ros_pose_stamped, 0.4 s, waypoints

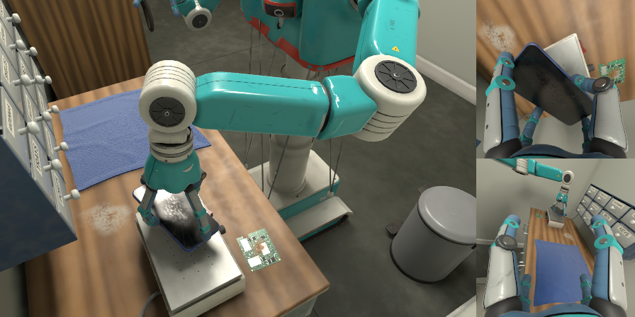R 382 -105 275, 29 92 -28, 85 -38 -36, 126, tips 0 -73 123, 72 0 123, 0 72 123, -72 0 123. L 566 415 132, 15 2 -99, -93 -33 -14, 64, tips 0 39 123, 81 0 120, 0 -38 123, -76 0 121. Camera 611 748 586, -30 -61 -73, -88 47 -2
right_pose: {position: {x: 0.3823, y: -0.1048, z: 0.2749}, orientation: {x: -0.723, y: -0.340, z: -0.406, w: 0.443}}
right_gripper: {position: 0.1261}
right_thumb: {thumb_x: 0.0000, thumb_y: -0.0725, thumb_z: 0.1232}
right_index: {index_x: 0.0724, index_y: 0.0000, index_z: 0.1233}
right_middle: {middle_x: 0.0000, middle_y: 0.0724, middle_z: 0.1233}
right_ring: {ring_x: -0.0724, ring_y: 0.0000, ring_z: 0.1233}
left_pose: {position: {x: 0.5660, y: 0.4146, z: 0.1315}, orientation: {x: -0.813, y: 0.578, z: -0.055, w: 0.050}}
left_gripper: {position: 0.0643}
left_thumb: {thumb_x: 0.0000, thumb_y: 0.0393, thumb_z: 0.1227}
left_index: {index_x: 0.0806, index_y: 0.0000, index_z: 0.1198}
left_middle: {middle_x: 0.0000, middle_y: -0.0384, middle_z: 0.1228}
left_ring: {ring_x: -0.0761, ring_y: 0.0000, ring_z: 0.1212}

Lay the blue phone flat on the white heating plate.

right_pose: {position: {x: 0.3825, y: -0.1049, z: 0.2748}, orientation: {x: -0.723, y: -0.340, z: -0.407, w: 0.443}}
left_pose: {position: {x: 0.5675, y: 0.4435, z: 0.1127}, orientation: {x: -0.736, y: 0.677, z: -0.013, w: 0.010}}
left_gripper: {position: 0.0496}
left_thumb: {thumb_x: 0.0000, thumb_y: 0.0232, thumb_z: 0.1187}
left_index: {index_x: 0.0777, index_y: 0.0000, index_z: 0.1216}
left_middle: {middle_x: 0.0000, middle_y: -0.0155, middle_z: 0.1161}
left_ring: {ring_x: -0.0750, ring_y: 0.0000, ring_z: 0.1216}
